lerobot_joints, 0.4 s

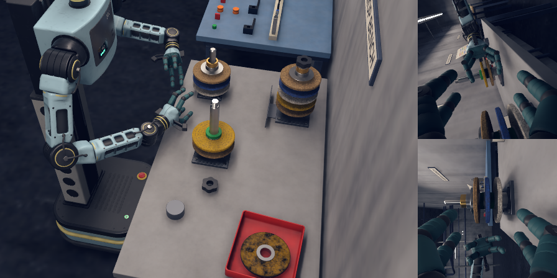R joints -4 32 -41 107 -57 22 -104, 389 32 84, 41 91 -5, -2 -4 -100, 79, tips 19 -48 131, 19 47 131, -19 47 131, -19 -47 131. L joints -35 22 15 113 112 -78 -111, 305 174 86, 28 -95 -12, 19 18 -97, 80, tips 18 48 132, 19 -48 132, -19 -47 131, -19 47 131. Torso joints 694. Base. Camera 702 -1256 1291, -12 68 -73, 98 19 2
{"right_j1.pos": -4.1, "right_j2.pos": 32.2, "right_j3.pos": -40.5, "right_j4.pos": 107.3, "right_j5.pos": -57.3, "right_j6.pos": 22.4, "right_j7.pos": -103.7, "right_grip.pos": 70, "right_thumb_x.pos": 18.7, "right_thumb_y.pos": -47.5, "right_thumb_z.pos": 130.9, "right_index_x.pos": 18.6, "right_index_y.pos": 47.4, "right_index_z.pos": 131.1, "right_middle_x.pos": -18.6, "right_middle_y.pos": 47.3, "right_middle_z.pos": 131.0, "right_ring_x.pos": -18.6, "right_ring_y.pos": -47.1, "right_ring_z.pos": 131.4, "left_j1.pos": -35.2, "left_j2.pos": 22.2, "left_j3.pos": 15.4, "left_j4.pos": 112.7, "left_j5.pos": 111.8, "left_j6.pos": -77.6, "left_j7.pos": -110.5, "left_grip.pos": 71, "left_thumb_x.pos": 18.1, "left_thumb_y.pos": 47.8, "left_thumb_z.pos": 131.7, "left_index_x.pos": 18.6, "left_index_y.pos": -48.3, "left_index_z.pos": 131.5, "left_middle_x.pos": -18.6, "left_middle_y.pos": -47.1, "left_middle_z.pos": 131.3, "left_ring_x.pos": -18.6, "left_ring_y.pos": 47.2, "left_ring_z.pos": 131.3, "t1.pos": 694.2, "forward.pos": 0.0, "left.pos": 0.0, "turn_left.pos": 0.0}

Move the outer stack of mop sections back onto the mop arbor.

{"right_j1.pos": 7.2, "right_j2.pos": 23.9, "right_j3.pos": -50.3, "right_j4.pos": 98.0, "right_j5.pos": -62.1, "right_j6.pos": 20.3, "right_j7.pos": -98.5, "right_grip.pos": 70, "right_thumb_x.pos": 18.7, "right_thumb_y.pos": -47.7, "right_thumb_z.pos": 130.9, "right_index_x.pos": 18.6, "right_index_y.pos": 47.7, "right_index_z.pos": 131.1, "right_middle_x.pos": -18.6, "right_middle_y.pos": 47.5, "right_middle_z.pos": 130.7, "right_ring_x.pos": -18.6, "right_ring_y.pos": -47.4, "right_ring_z.pos": 131.3, "left_j1.pos": -27.5, "left_j2.pos": 23.0, "left_j3.pos": 22.3, "left_j4.pos": 98.4, "left_j5.pos": 119.1, "left_j6.pos": -76.0, "left_j7.pos": -102.2, "left_grip.pos": 71, "left_thumb_x.pos": 18.2, "left_thumb_y.pos": 47.6, "left_thumb_z.pos": 131.7, "left_index_x.pos": 18.6, "left_index_y.pos": -48.1, "left_index_z.pos": 131.5, "left_middle_x.pos": -18.6, "left_middle_y.pos": -46.8, "left_middle_z.pos": 131.3, "left_ring_x.pos": -18.6, "left_ring_y.pos": 47.0, "left_ring_z.pos": 131.2, "t1.pos": 694.3, "forward.pos": 0.2, "left.pos": -0.1, "turn_left.pos": 0.0}
